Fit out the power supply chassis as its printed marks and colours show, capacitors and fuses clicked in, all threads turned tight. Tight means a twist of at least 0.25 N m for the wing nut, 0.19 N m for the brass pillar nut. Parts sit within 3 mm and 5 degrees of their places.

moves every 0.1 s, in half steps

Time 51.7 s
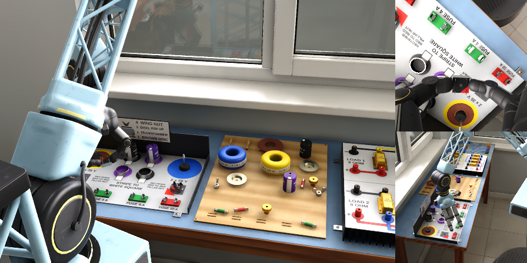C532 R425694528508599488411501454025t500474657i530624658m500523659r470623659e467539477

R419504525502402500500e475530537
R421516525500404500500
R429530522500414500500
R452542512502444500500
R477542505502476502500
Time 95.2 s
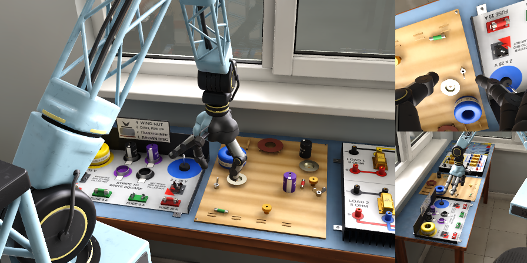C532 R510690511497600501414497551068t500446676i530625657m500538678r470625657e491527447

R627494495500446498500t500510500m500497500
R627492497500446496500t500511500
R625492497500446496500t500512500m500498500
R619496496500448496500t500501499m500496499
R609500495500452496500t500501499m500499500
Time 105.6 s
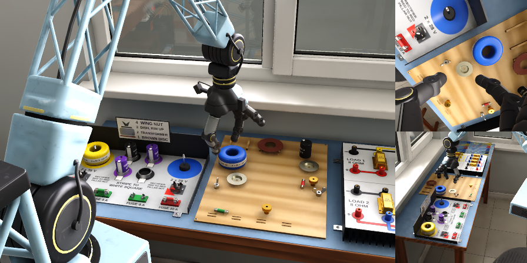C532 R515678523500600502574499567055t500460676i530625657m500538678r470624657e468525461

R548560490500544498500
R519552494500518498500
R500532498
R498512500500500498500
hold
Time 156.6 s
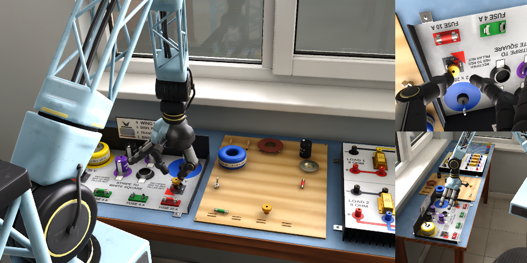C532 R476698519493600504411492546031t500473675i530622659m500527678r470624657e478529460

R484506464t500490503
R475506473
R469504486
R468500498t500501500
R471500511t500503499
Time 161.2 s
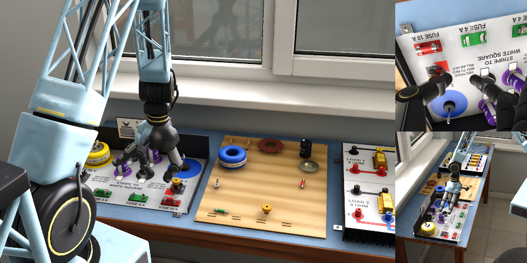C532 R465699520493600504412492546032t500471675i530623659m500527678r470624657e472528463

R532500520
R537500506
R537500496t500497501
R532500484
R524500471t500492502
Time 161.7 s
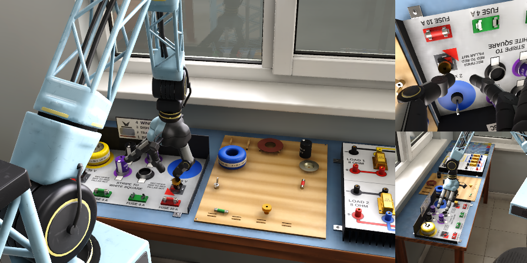C532 R474699523492600504412491546027t500477674i530623659m500527678r470624657e477530462

R510502463t500491502
R497504461t500491502
R484504468t500493502
R475504473t500495502
R468504480t500498501
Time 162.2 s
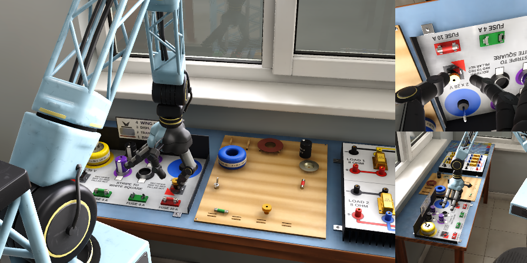C532 R473699515493600504412492546038t500466677i530623659m500527678r470624657e477527459

R463502490t500501500
R465500508t500503500
R471498523500494502500t500504499
R485500526500462502500t500505499
R502500520500426500500t500504499e536518504
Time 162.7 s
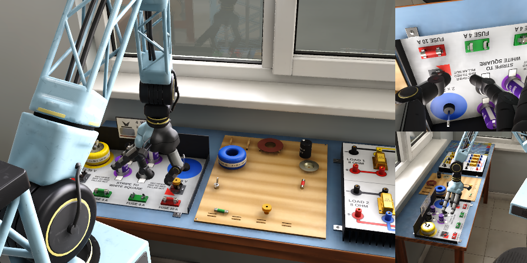C532 R465699517492600503407491535034t500470676i530623659m500527678r470624657e474528461

R521500513500410500500e549520496
R530500502500408500500
R538500488500408500500
R545500479500408500500t500493502
R543510481502408498500t500493502
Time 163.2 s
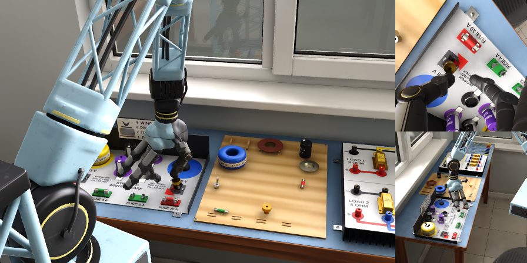C532 R472698517493600496413492451028t500475675i530623659m500527678r470625657e489533458

R540518485505416495500t500493502
R521516492502448496500t500494501
R504506498500482498500t500498500
Rt500501500
hold
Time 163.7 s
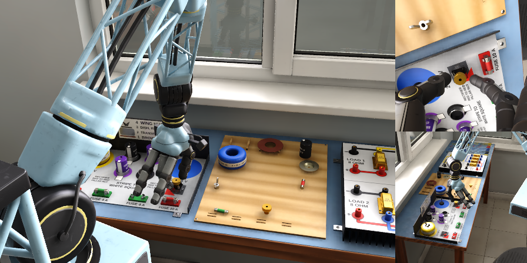C532 R478701515497600495440495421035t500469676i530623659m500527678r470624657e494536457

hold
Rt500503500i500502498m500497500
Rt500506500m500493500
Rt500509500m500490500
Rt500511500m500494500
Rt500507498i500501499m500491497r500498501
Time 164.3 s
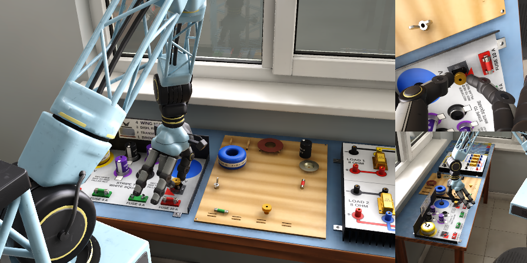C532 R478701515498600495439495421020t500476677i530622659m500519678r470624657e494535457

Rt500515493i500498501m500478490r500495504
Rt500524488i500495504m500464480r500493506
Rt500526487i500493505m500462479r500492506
R500498498500514500500t500528487i500494504m500461479r500492506
R500498498500540500500i500496503r500492506
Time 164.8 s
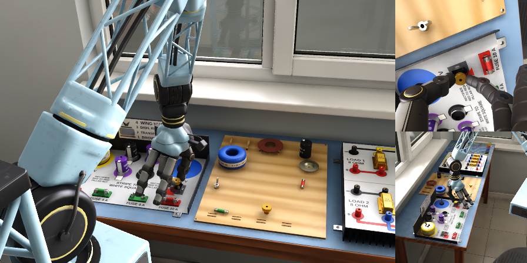C532 R478701515497600496436495423016t500478675i530609669m500518677r470615665e494535457

R500498498500558500500r500492505
R500498498500564500500i500501499r500492505
R500498498498566500500r500492505
R498498498498566500500r500492505
R498498498500566500500r500492505
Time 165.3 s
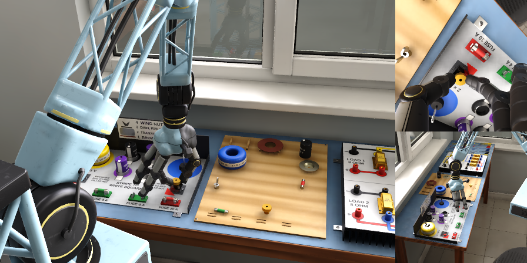C532 R478701515495600498404495471016t500478675i530604673m500518677r470603672e487533459

R498498496500564500500
R500498498500550500500
R500498498500526500500
hold
hold
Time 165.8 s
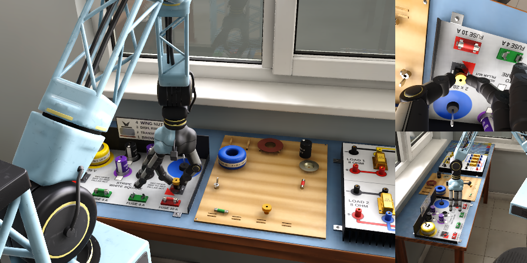C532 R478701515495600500400495506016t500478675i530603673m500518677r470598676e483531460

R498498498500522500500
R498498498500546500500
R498498498498556500500
R498498498498554500500
R498498498500534500500
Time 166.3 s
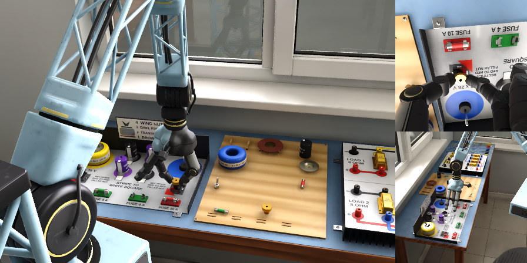C532 R478701515495600501409495542016t500478675i530603674m500518677r470598676e478530461

hold
hold
R498498500500524500500
R498498500500548500500
R498498500500556500500
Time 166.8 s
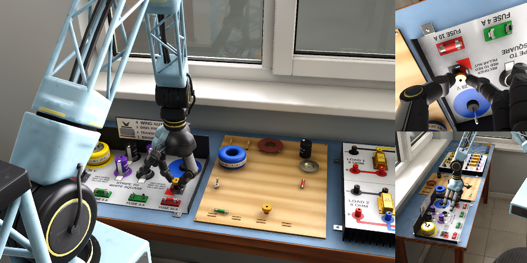C532 R478701515495600503420494560016t500478675i530603674m500518677r470598676e475529462

R498498500500554500500
R498498500500534500500
hold
R502498502500504500500
hold
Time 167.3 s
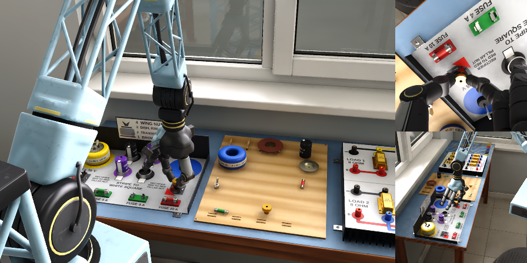C532 R477701515496600504438495578017t500478675i530603674m500518677r470598676e471528463

Rt500521491i500504498m500469485
Rt500507498i500501499m500489496
R502496502t500499500i500499500m500500501
Ri500499501m500501500
Rt500500499i500496502
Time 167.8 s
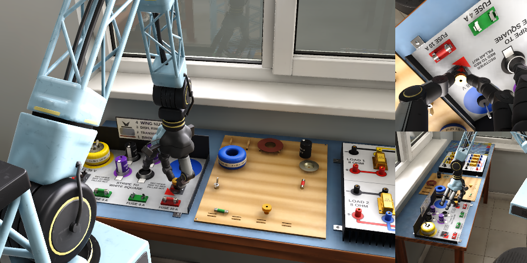C532 R477701515496600504438494578021t500476676i530603673m500520679r470598676e471528463

Rt500500499m500500499
R502496502t500498499i500501500m500503499r500503498
R505480505500498498500t500493500i500509495m500507500r500511494
R515466508500496498500t500488500i500516489m500512500r500516491e490480481
R544460519500488498500t500487500i500511492m500512500r500515490e507486477
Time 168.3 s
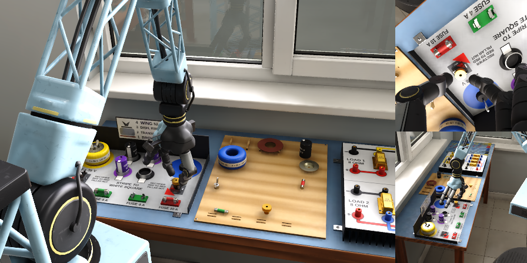C532 R479697516497600504437495577034t500470675i530609670m500527678r470608670e470526461

R575464533502478496500t500488500i500513489m500512500r500510493
R594474539503472494500t500489500i500513490m500511500r500506495
R599480544503470494500t500493500i500511491
R603484547503470494500i500508493r500505496
R607484547505470495500r500504497
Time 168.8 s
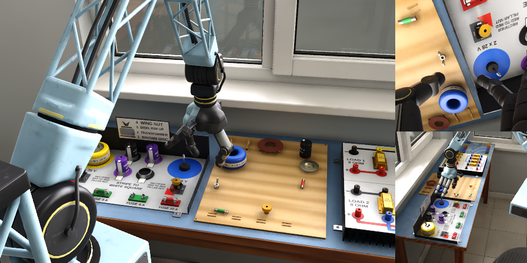C532 R503689527500600506419497559062t500457675i530618662m500541678r470615666e482529457

R605484545507470495500i500503497r500505496
R603482545507472495500r500505496
R603484547507472495500i500503497r500505496
R603484550507472495500i500504497r500505496
R596488560505476495500r500505496
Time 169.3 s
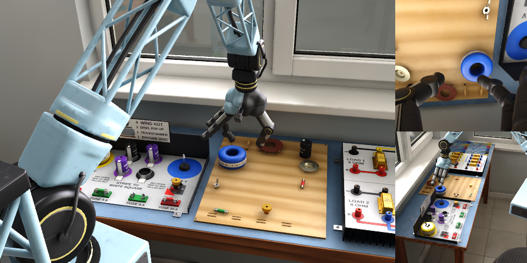C532 R532685540502599511406498534063t500456675i530617664m500542678r470621660e499538454

R588492569504482496500
R571502577504490498500i500505496
R556514573i500505496r500502498
R532526554i500504496
R513530528
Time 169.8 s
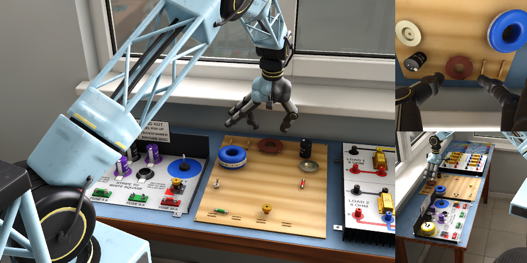C532 R550687559501599512403498525063t500456675i530623659m500542678r470623659e509554462

R503520508i500503497r500503497
Ri500503497
hold
R498498500500500498500
hold
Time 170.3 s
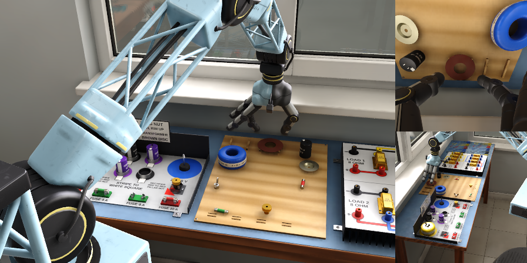C532 R550689560503599513403499526063t500456675i530621661m500542678r470622659e509556464

R498504502i500503497
R502518502
R504534504
R503546510i500503497
R503552512
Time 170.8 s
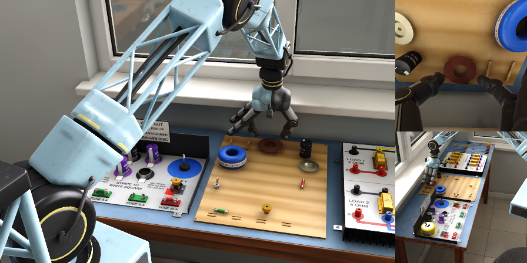C532 R550696561503599513403499526063t500456675i530619662m500542678r470622659e510560466

R503548510i500503497
R502538504i500506494
R500520502
Ri500507494
Rt500500501
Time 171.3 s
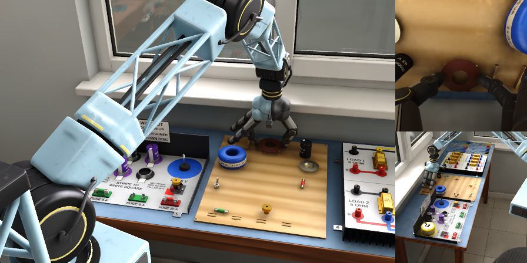C532 R551703563503599513403499526063t500456675i530620662m500542678r470622659e512566469

Ri500503497
Rt500501501i500503497m500499501r500502498
Rt500504500m500495500
Rt500508500m500492500
Rt500511500m500489500
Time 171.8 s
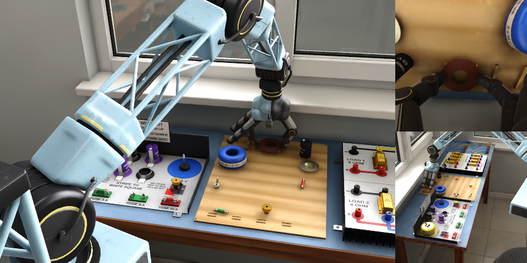C532 R551703563503599513403500526060t500458676i530622660m500541678r470621660e511566469

Rt500505499i500502498m500492499r500502498
Rt500510498i500498501m500483497r500499501
Rt500513496i500494505m500478494r500495504
Rt500513497i500493506r500492506
Ri500494504r500491506
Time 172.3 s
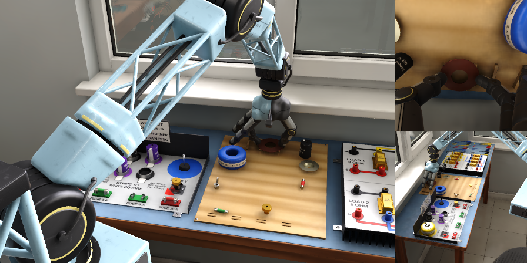C532 R551703563503599513403499526054t500461676i530613666m500538678r470615665e512566469

Ri500495503r500492506
Ri500496503r500492505
Ri500493504r500492505
R500506500r500496502
R500504500i500497502r500495502
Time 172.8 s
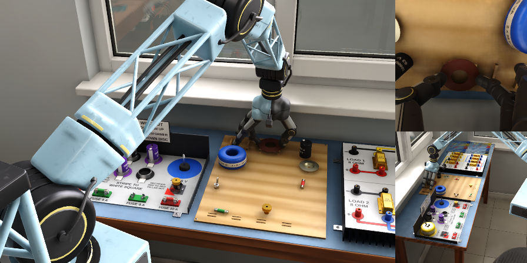C532 R551703563503599513403499526054t500461676i530604672m500538678r470604672e512566469

R500500500i500496502r500495502
R500494498r500494503
R498474496i500498501r500494503
R493450491i500498501r500495502
R478422483500496500500
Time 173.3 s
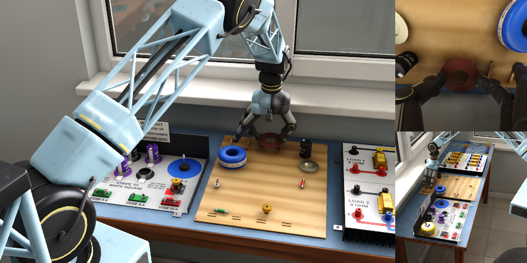C532 R550696561503599513403499525054t500461676i530601674m500538678r470595676e510562467

R459408475500490500500
R429422469500484500500
R401446466500478502500i500498501
R383468464498476502500e453432474
R377476463498474502500
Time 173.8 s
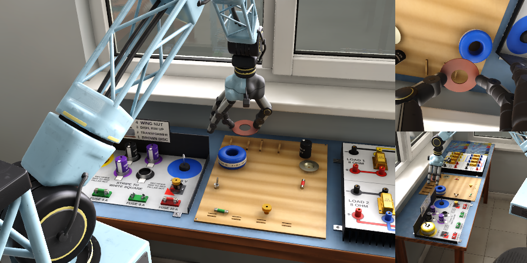C532 R526680552501599514400500508054t500461676i530599675m500538678r470595676e500541457

R377482465498472502500
R379484464500472502500
R377482465500472502500
R379488466498474500500
R389518469498476500500
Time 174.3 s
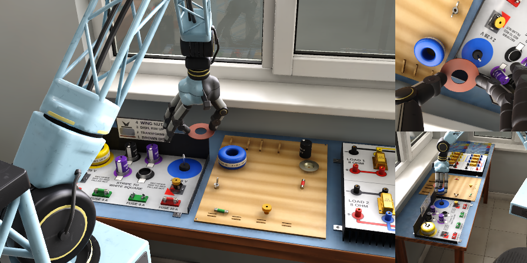C532 R493676542498599513402501482054t500461676i530598675m500538678r470595676e488528451

R405552473498478502500
R442586483
R477602493500496502500
R496588498
R500558498
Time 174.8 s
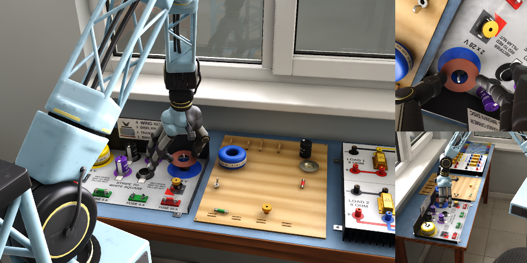C532 R482698539496599512403499474054t500461676i530598675m500538678r470595676e487535462

R500526500
R500508500
hold
hold
hold
hold
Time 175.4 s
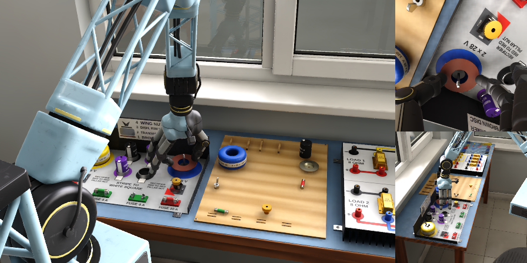C532 R482700539496599513403499474054t500461676i530598675m500538678r470595676e487537465

R502502500494500499500
R504504502490500497500
R504508504492500497500
R500510500
R500512500
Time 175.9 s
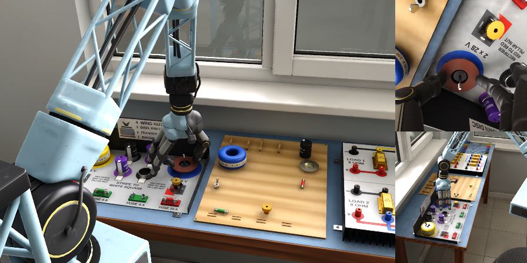C532 R483702539497600507403499474054t500461676i530598675m500538678r470595676e486539467

R498516500
R498516500
R500514500
R502508500
hold
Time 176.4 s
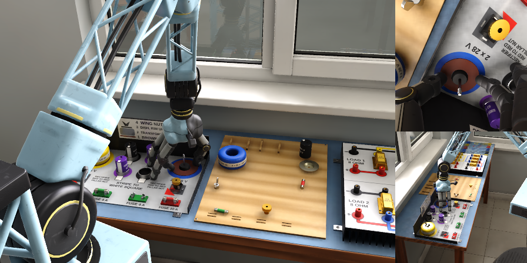C532 R483705540497600508403499474054t500461676i530598675m500538678r470596675e487541469

hold
Rm500479495
Rt500509498i500506496m500485496r500506497
Rt500501500i500518488m500496499r500510495
R500498498t500495500i500520487m500503500r500519489
R498486498t500494500i500519487m500505500r500521486
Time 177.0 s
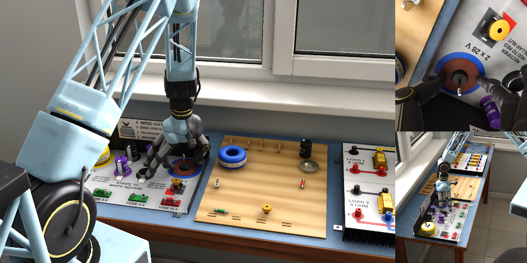C532 R483705540497600508403499474056t500459676i530615664m500539678r470610668e487541469

R498472496t500494500i500512491m500506500r500518487
R496464485t500497500m500503500
R495468477
R496480483i500501499
Rr500501499
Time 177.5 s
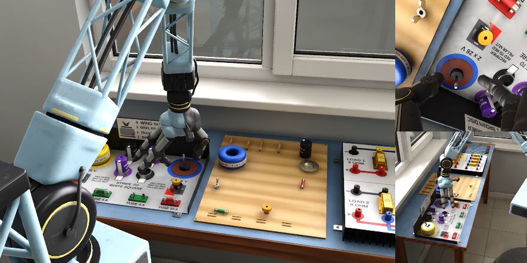C532 R482698536498600508403500474064t500455676i530624658m500543678r470624657e485535464

hold
hold
R500500498i500502498
Rt500493503m500507502
Rt500477505m500522504
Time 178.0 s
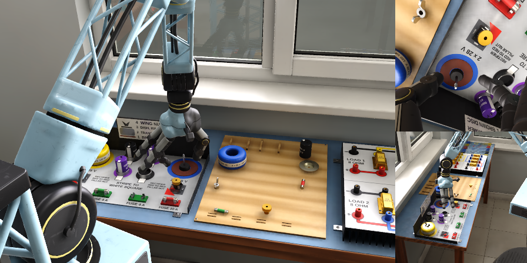C532 R482698536497600508403500474071t500452677i530623659m500546679r470625657e485535464

Rt500462503m500537502
Rt500460498m500539498
Rm500527496
Rt500484496
hold
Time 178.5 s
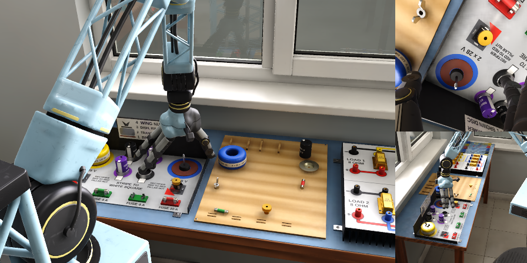C532 R482698536497600508403500474152t500409677i530623659m500590678r470625657e485535464

Rt500497499
R500496500t500501499i500502498m500498500
R500478500t500505500m500495500
R502456500500502500500t500508499m500492500
R516432504498516500500t500510500m500490500
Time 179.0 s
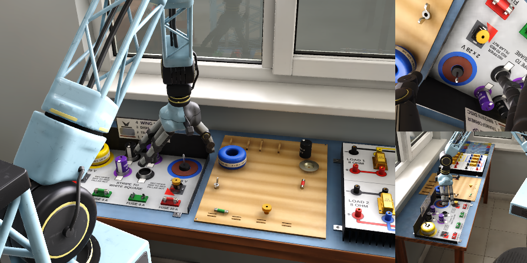C532 R482691536498600508403500476145t500414676i530622660m500583678r470625657e485533461

R531418508498532500500t500510499m500490499e476460463
R557424515496556500500t500509500m500490500e473468475
R578440519494578499500t500507500m500490500e477484493
R592460523494590501500t500506500m500489500e487500511
R594474521494592501500t500506500m500488500
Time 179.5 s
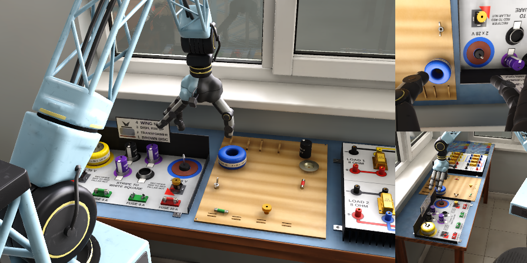C532 R501675541501600504409499541117t500426677i530622660m500566678r470625657e479526456

R592490521494592501500t500507499m500496500
R590508521494588501500t500508499m500496500
R569544516496566502500t500508499m500497500
R543574509500540502500t500498500m500498500
R520572502500518500500t500500501i500501499m500492500r500496503
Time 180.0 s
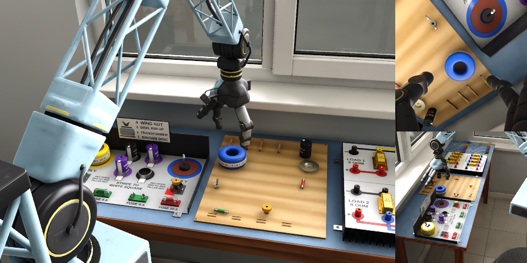C532 R519685545499600500450500586105t500433676i530622660m500561678r470625657e483537466

R504552500t500499500i500503497m500499500r500500501
R498524500t500505500r500501499
Rt500504500i500503497m500499500r500502499
Rt500506500i500500499m500493500r500496503
Rt500503500i500504497m500501500r500501500
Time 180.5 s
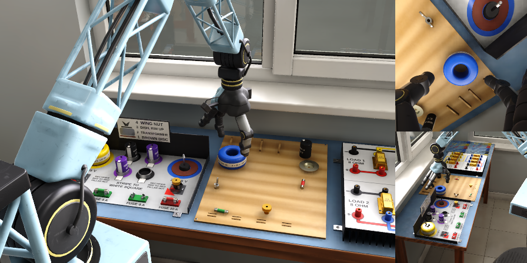C532 R519689545500600500450500586095t500437676i530619662m500555678r470622659e485540470

R500504500r500501499
R500516500i500505496
R500530500i500504496
R500542502
R500548500
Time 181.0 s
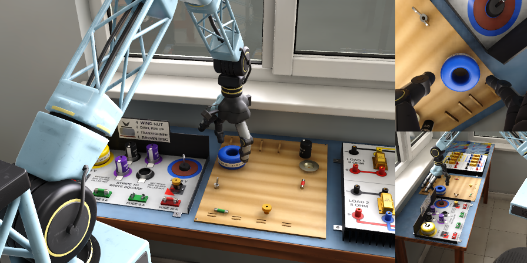C532 R519697545500600499449500586098t500438676i530624657m500559678r470624657e486544472

R500544500i500501499
R500534500
R500518500
hold
hold
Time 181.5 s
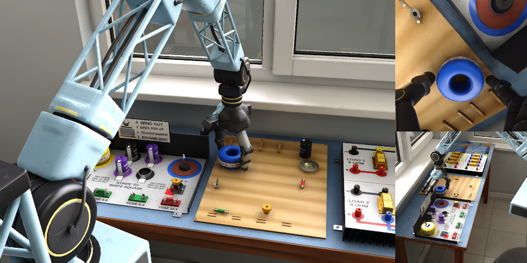C532 R519703545500600500449500586098t500438676i530625657m500559678r470624657e488548475

Rt500502500m500498500
Rt500505500m500495500
Rt500509500m500492500
Rt500511500m500490500
Rm500489496
Rt500501500m500489491
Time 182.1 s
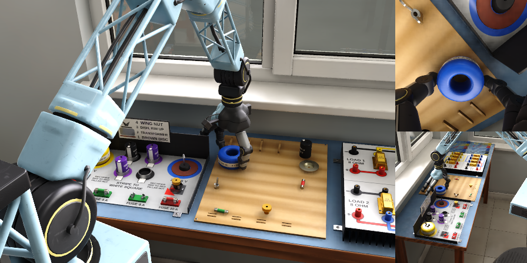C532 R519703545500600500449500586080t500446676i530625657m500549676r470624657e488548475

Rt500506500i500497503m500485499r500498502
Rt500524497i500493506m500462494r500493506
R500500498502502500500t500540491i500493506m500444484
Rt500542490i500492506m500443480r500492506
R500498498t500547487i500492506m500440475r500492506
